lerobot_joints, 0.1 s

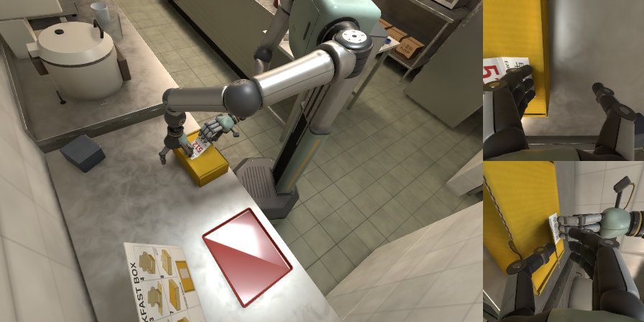R joints 13 13 -82 89 43 -23 21, 469 137 928, 81 47 -34, 30 16 94, 21, tips 0 -22 145, 23 17 146, 0 16 146, -23 17 146. L joints 79 24 -115 68 -58 -3 -14, 600 210 899, 6 3 -100, 87 50 7, 96, tips 0 58 145, 23 -56 147, 0 -56 147, -23 -56 147. Torso joints 910. Base. Camera 527 842 1780, -20 -55 -81, -98 13 15
{"right_j1.pos": 13.4, "right_j2.pos": 12.8, "right_j3.pos": -81.8, "right_j4.pos": 88.9, "right_j5.pos": 42.8, "right_j6.pos": -23.1, "right_j7.pos": 20.8, "right_grip.pos": 17, "right_thumb_x.pos": 0.0, "right_thumb_y.pos": -22.4, "right_thumb_z.pos": 144.6, "right_index_x.pos": 23.0, "right_index_y.pos": 16.6, "right_index_z.pos": 146.4, "right_middle_x.pos": 0.0, "right_middle_y.pos": 16.5, "right_middle_z.pos": 146.3, "right_ring_x.pos": -23.0, "right_ring_y.pos": 17.0, "right_ring_z.pos": 146.5, "left_j1.pos": 79.3, "left_j2.pos": 24.3, "left_j3.pos": -114.6, "left_j4.pos": 68.2, "left_j5.pos": -58.4, "left_j6.pos": -2.7, "left_j7.pos": -13.8, "left_grip.pos": 76, "left_thumb_x.pos": 0.0, "left_thumb_y.pos": 57.7, "left_thumb_z.pos": 145.2, "left_index_x.pos": 23.0, "left_index_y.pos": -55.7, "left_index_z.pos": 146.6, "left_middle_x.pos": 0.0, "left_middle_y.pos": -56.3, "left_middle_z.pos": 146.7, "left_ring_x.pos": -23.0, "left_ring_y.pos": -55.9, "left_ring_z.pos": 146.8, "t1.pos": 910.3, "forward.pos": 0.0, "left.pos": 0.0, "turn_left.pos": 0.0}

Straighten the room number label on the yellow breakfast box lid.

{"right_j1.pos": 13.3, "right_j2.pos": 12.9, "right_j3.pos": -81.8, "right_j4.pos": 89.1, "right_j5.pos": 42.8, "right_j6.pos": -23.1, "right_j7.pos": 20.7, "right_grip.pos": 15, "right_thumb_x.pos": 0.0, "right_thumb_y.pos": -19.4, "right_thumb_z.pos": 144.6, "right_index_x.pos": 23.0, "right_index_y.pos": 16.1, "right_index_z.pos": 146.5, "right_middle_x.pos": 0.0, "right_middle_y.pos": 16.0, "right_middle_z.pos": 146.3, "right_ring_x.pos": -23.0, "right_ring_y.pos": 17.1, "right_ring_z.pos": 146.4, "left_j1.pos": 78.7, "left_j2.pos": 24.0, "left_j3.pos": -115.1, "left_j4.pos": 68.5, "left_j5.pos": -57.6, "left_j6.pos": -4.9, "left_j7.pos": -12.9, "left_grip.pos": 74, "left_thumb_x.pos": 0.0, "left_thumb_y.pos": 57.1, "left_thumb_z.pos": 145.1, "left_index_x.pos": 23.0, "left_index_y.pos": -55.7, "left_index_z.pos": 147.1, "left_middle_x.pos": 0.0, "left_middle_y.pos": -52.5, "left_middle_z.pos": 147.6, "left_ring_x.pos": -23.0, "left_ring_y.pos": -54.6, "left_ring_z.pos": 147.1, "t1.pos": 909.7, "forward.pos": 0.0, "left.pos": 0.0, "turn_left.pos": 0.0}
